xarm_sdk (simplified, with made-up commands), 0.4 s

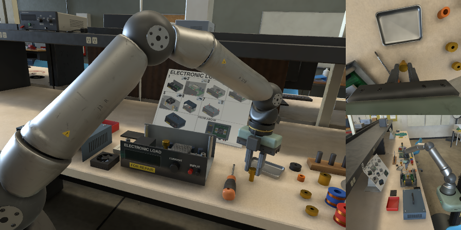R 458 -426 41, 0 0 -100, -43 -90 0, 23. Base. Camera -194 -362 388, 91 28 -30, 31 -95 6
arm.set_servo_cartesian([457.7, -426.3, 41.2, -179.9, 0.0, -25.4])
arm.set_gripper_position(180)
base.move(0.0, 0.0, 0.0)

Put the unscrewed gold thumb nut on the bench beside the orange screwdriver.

arm.set_servo_cartesian([457.7, -426.3, 39.2, -179.9, 0.0, -25.4])
arm.set_gripper_position(296)
base.move(-0.1, 0.0, 0.0)
